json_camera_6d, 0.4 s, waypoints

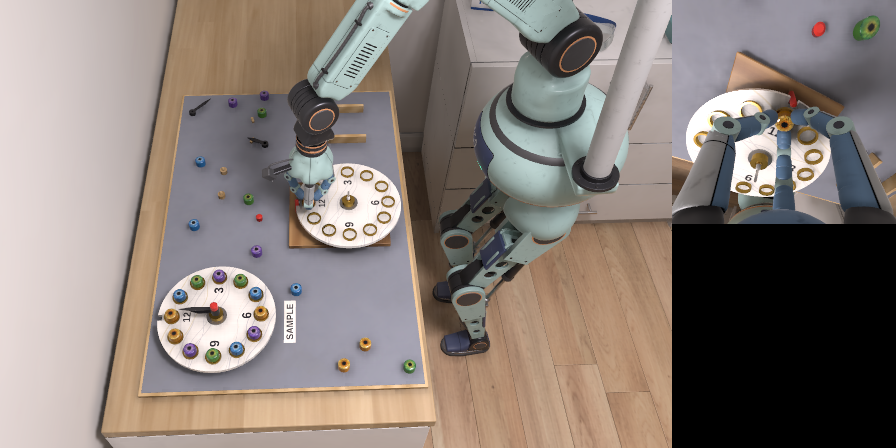R -55 -55 1352, -6 61 79, 3 -79 61, 17, tips 0 -17 146, 16 9 146, -13 8 146. Base. Camera 1126, 0 -59 -81
{"arm": {"position": [-0.055, -0.055, 1.352], "rotation": [-0.998, -0.059, -0.030, 0.028, -0.791, 0.611], "gripper": 0.017, "thumb": [0.000, -0.017, 0.146], "index": [0.016, 0.009, 0.146], "middle": [-0.013, 0.008, 0.146]}, "base": [0.000, 0.000, 0.000]}

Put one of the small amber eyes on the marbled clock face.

{"arm": {"position": [-0.055, -0.054, 1.352], "rotation": [-0.998, -0.051, -0.034, 0.019, -0.792, 0.611], "gripper": 0.025, "thumb": [0.000, -0.021, 0.147], "index": [0.020, 0.011, 0.146], "middle": [-0.018, 0.010, 0.147]}, "base": [0.000, 0.000, 0.000]}
